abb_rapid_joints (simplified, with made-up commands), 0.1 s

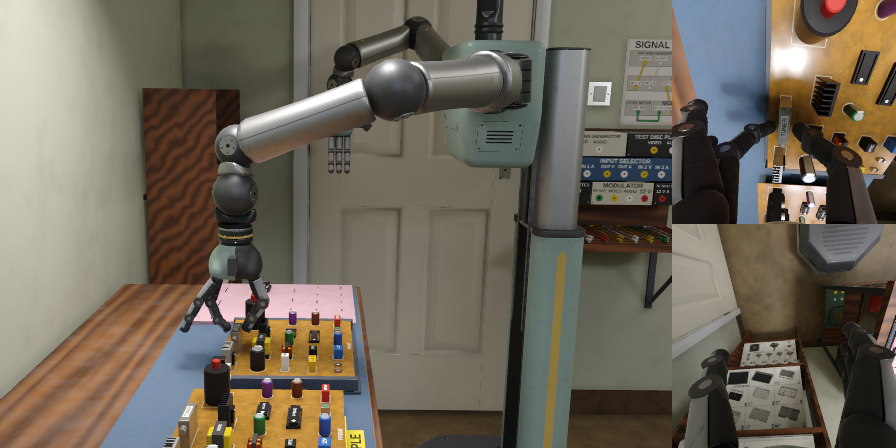R joints -17 119 15 128 -69 18 49, 390 -395 1023, 0 0 -100, 0 100 0, 126, tips 0 -75 145, 23 74 147, 0 74 147, -23 74 147. L joints 88 52 -111 68 -68 6 108, 576 463 832, 1 1 -100, -100 -1 -1, 18, tips 0 19 145, 23 -88 140, 0 -17 147, -23 -86 141. Torso joints 746. Base. Camera 410 1599 1237, -1 -98 -19, -100 0 1
T_ROB_R: MoveAbsJ [-17.4,118.5,14.7,127.7,-69.0,18.2,49.2], v10, fine, tool0;
T_ROB_R: g_MoveTo 126.1;
T_ROB_R: Set_thumb [0.0,-75.3,145.1];
T_ROB_R: Set_index [23.0,73.6,146.7];
T_ROB_R: Set_middle [0.0,73.6,146.7];
T_ROB_R: Set_ring [-23.0,73.6,146.7];
T_ROB_L: MoveAbsJ [87.9,52.0,-110.5,68.2,-68.5,6.4,108.3], v10, fine, tool0;
T_ROB_L: g_MoveTo 18.3;
T_ROB_L: Set_thumb [0.0,18.8,144.8];
T_ROB_L: Set_index [23.0,-88.4,140.1];
T_ROB_L: Set_middle [0.0,-17.2,146.5];
T_ROB_L: Set_ring [-23.0,-86.4,141.1];
Set_torso [745.9];
Set_base [0.0,0.0,0.0];

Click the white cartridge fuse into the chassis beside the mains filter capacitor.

T_ROB_R: MoveAbsJ [-17.3,118.5,14.7,127.7,-69.1,18.4,49.2], v10, fine, tool0;
T_ROB_L: MoveAbsJ [90.1,52.4,-111.3,69.4,-69.8,6.9,108.8], v100, fine, tool0;
T_ROB_L: g_MoveTo 19.2;
T_ROB_L: Set_thumb [0.0,18.7,144.7];
T_ROB_L: Set_index [23.0,-99.9,131.1];
T_ROB_L: Set_middle [0.0,-17.2,146.6];
T_ROB_L: Set_ring [-23.0,-98.7,132.2];
Set_torso [745.0];
